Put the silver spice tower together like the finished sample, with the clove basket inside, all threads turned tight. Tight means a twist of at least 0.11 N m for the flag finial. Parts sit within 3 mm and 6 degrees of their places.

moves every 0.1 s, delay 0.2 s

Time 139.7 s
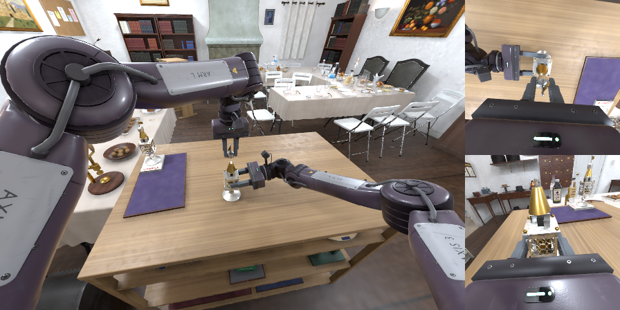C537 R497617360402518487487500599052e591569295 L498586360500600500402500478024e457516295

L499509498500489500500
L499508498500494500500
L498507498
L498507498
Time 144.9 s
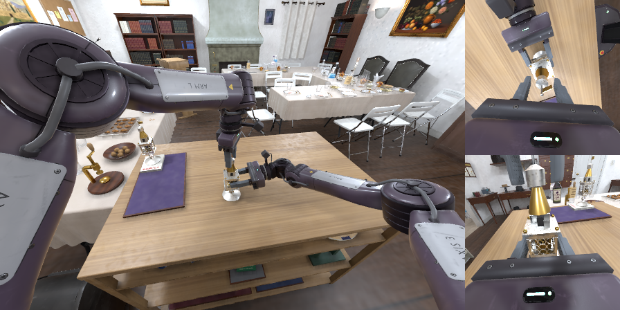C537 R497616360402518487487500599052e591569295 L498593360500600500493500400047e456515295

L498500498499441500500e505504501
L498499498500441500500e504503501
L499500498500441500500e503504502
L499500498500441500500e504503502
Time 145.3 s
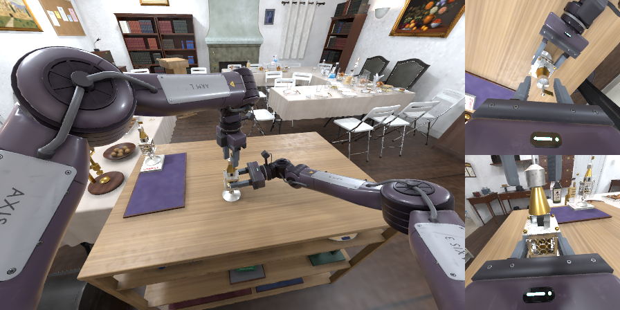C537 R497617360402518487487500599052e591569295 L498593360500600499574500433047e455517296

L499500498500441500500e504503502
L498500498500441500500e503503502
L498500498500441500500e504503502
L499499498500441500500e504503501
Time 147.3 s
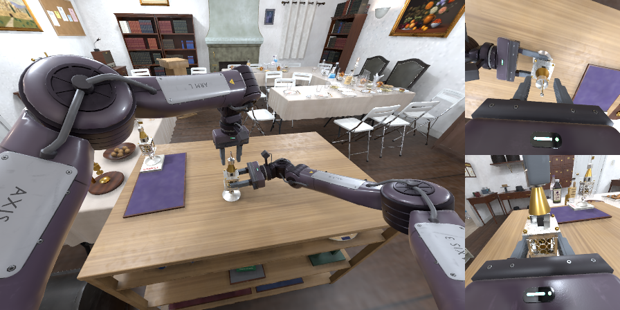C537 R497617360402518487487500599052e591569295 L499593360499600501406500466033e454519297

hold
L498500498500504500500
L498500498500525500494
L498500498500548500500e506492494
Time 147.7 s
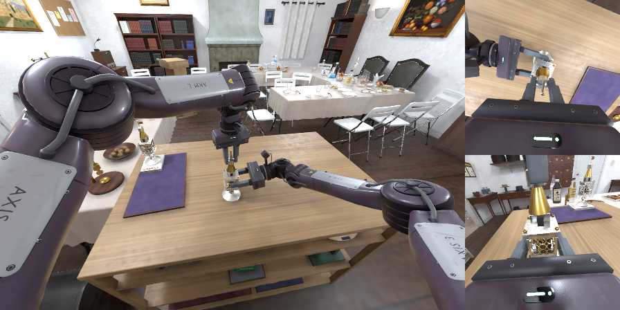C537 R497617360402518487487500599052e591569295 L499593360500600500406500466024e454519297

L498500498500557500500
L498500498501558500500
L498500498501559500500
L498500498500559500500e505498497
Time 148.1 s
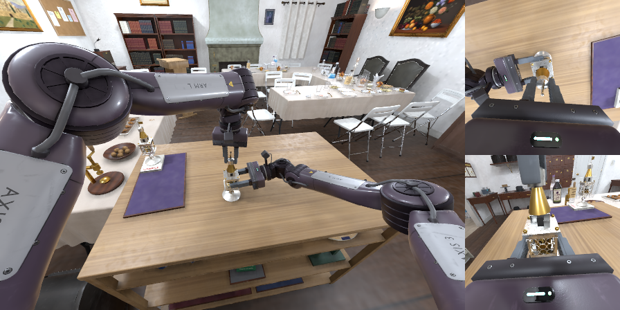C537 R497617360402518487487500599052e591569295 L499593360500600500406500534024e455514294

L498500498500559500500e505502500
L498500498500559500500e505503501
L498500498501559500500e504502501
L498500498501559500500e504503501
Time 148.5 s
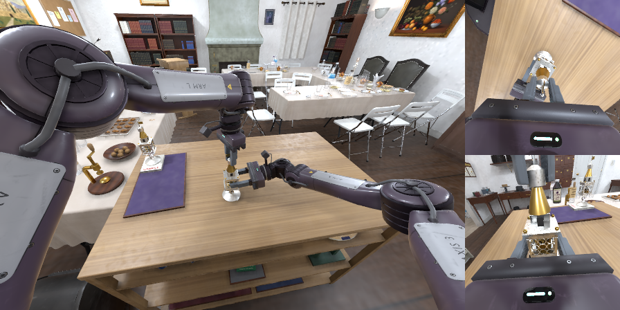C537 R497617360402518487487500599052e591569295 L499593360501600500468500595024e455512293

L498500498500559500500e505504502
L499501498500559500500e505504502
L499501498500559500500e504504502
L498500498500560500500e504504502
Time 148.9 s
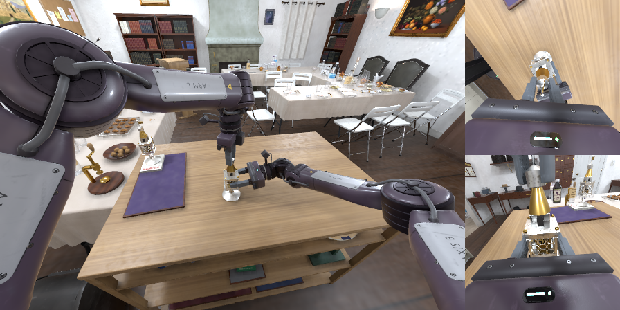C537 R497616360402518487487500599052e591569295 L499593360500600500554500584024e456512293

L498500499500560500500e503504501
L498500498500559499500e503504502
L498500498500559499500e503504502
L498500499500559500500e503505502
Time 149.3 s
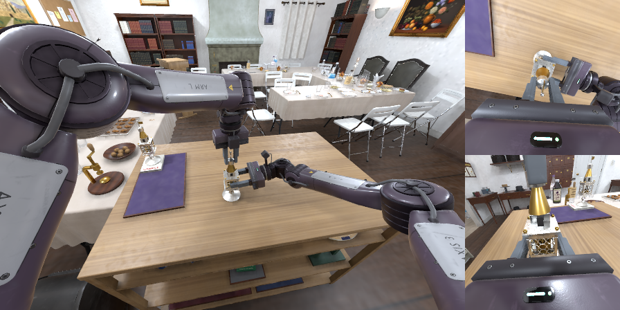C537 R497616360402518487487500599052e591569295 L499593360500600499600500509024e456512293

L499501499500559500500e503505502
L499501498500559500500e503504502
L498500498500559499500e501503502
L498500498500559499500e501503502
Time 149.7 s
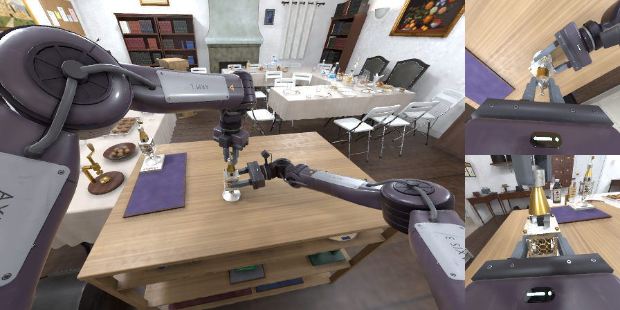C537 R497617360402518487487500599052e591569295 L499593360499600500569500428024e457513293

L498500498500560500500e502504502
L498500498500559500500e503503502
L498500499500559500500
L499501498500555500500
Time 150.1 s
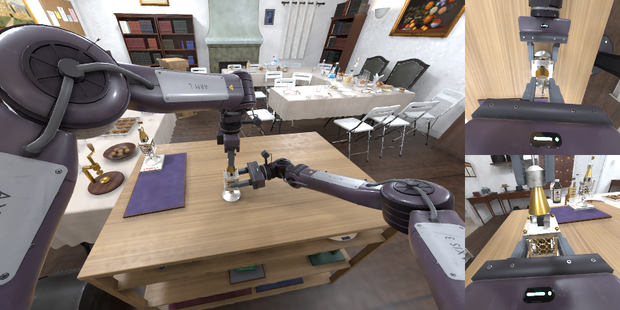C537 R497617360402518487487500599052e591569295 L499593360499600500486500401024e456512293

L498500498500534500500
L498500498500512500500
hold
hold
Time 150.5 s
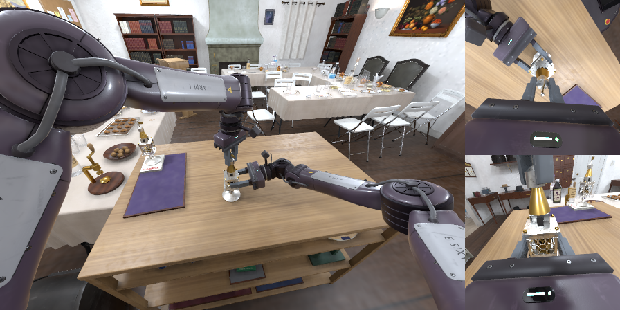C537 R497617360402518487487500599052e591569295 L499593360500600500430500428024e457510291

L498500498500500500523
hold
hold
hold
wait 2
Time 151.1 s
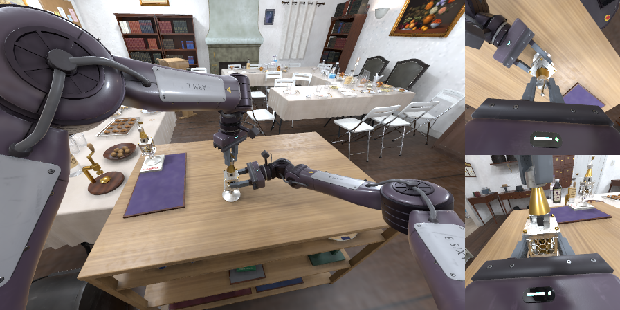C537 R497617360402518487487500599052e591569295 L498593360500600500429500429031e457510290

L499499499500495500500
L499499499500475500500
L499500499500453500500
L499500499500443500500
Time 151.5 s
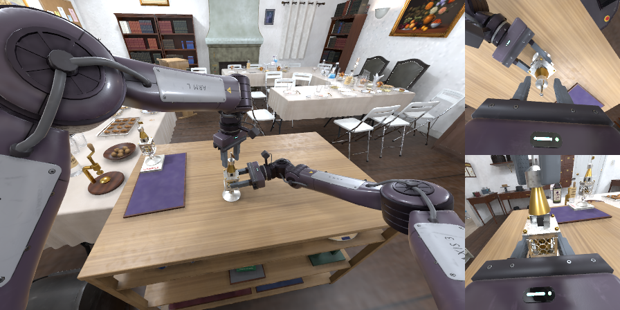C537 R497617360402518487487500599052e591569295 L498593360499600500432500427047e457510291

L499500498500441500500
L499500498500441500500
L498500498500441500500e503513508
L498499498500441500500e504508504
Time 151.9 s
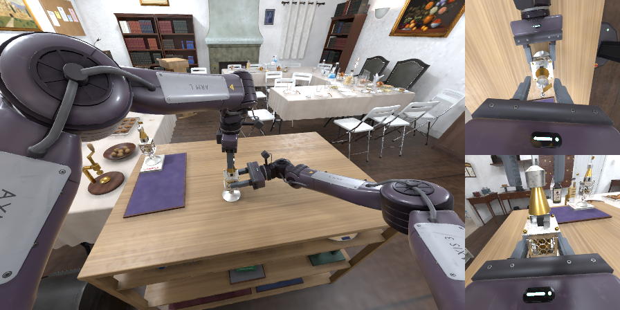C537 R497617360402518487487500599052e591569295 L499593360499600500515500401047e455516295

L498499498500441500500e504504502
L499500498500441500500e504503501
L499500498500441500500e504503501
L499499498500441500500e504503502
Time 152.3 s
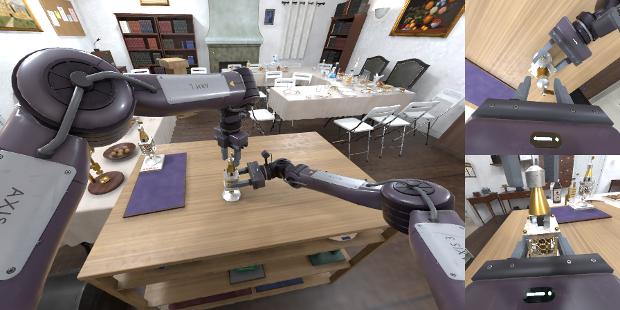C537 R497617360402518487487500599052e591569295 L499593360500600500587500451047e455517296

L499499498500441500500e503504502
L498500498500441500500e503504502
L498500498500441500500e503504502
L499500499500441500500e503503501
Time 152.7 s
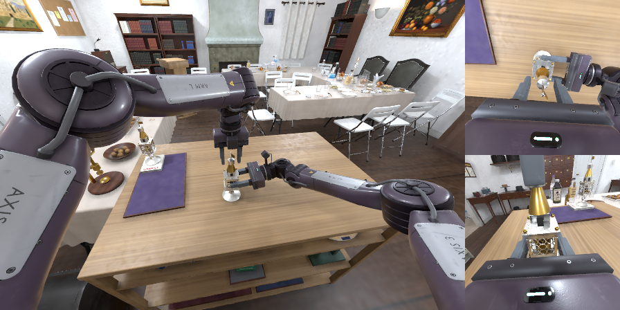C537 R497616360402518487487500599052e591569295 L499593360500600500593500537047e455517296

L499500499500440500500e504503501
L498499498500441500500e504502501
L498499498500441500500e503503501
L499500498500441500500e503503501
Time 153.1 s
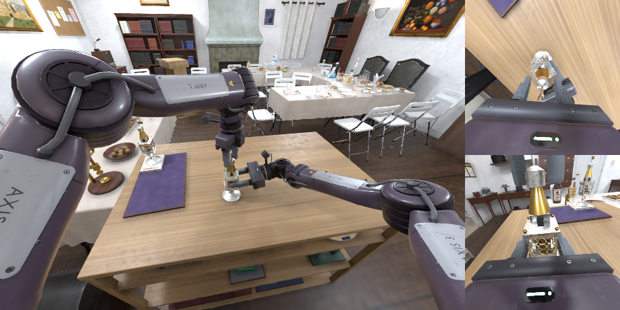C537 R497616360402518487487500599052e591569295 L499593360500600500528500596047e455517296

L499500498500440500500e504503501
L499500498500441500500e504502501
L499500498500441499500e504502502
L498500498500441499500e504504503
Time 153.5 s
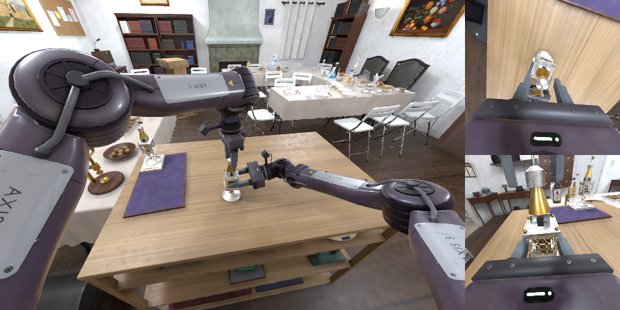C537 R497616360402518487487500599052e591569295 L499593360500600501443499582047e454517296

L498499498499441500500e505505501
L499499498499441500500
L499500498500445500472e503511506
L498500498500465500500
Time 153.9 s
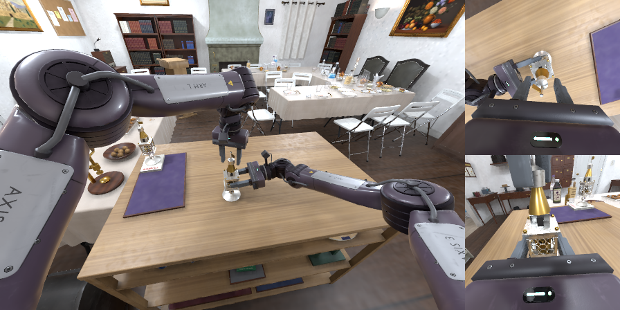C537 R497617360402518487487500599052e591569295 L499593360500600500400500506047e455518297

hold
hold
L499500498
hold
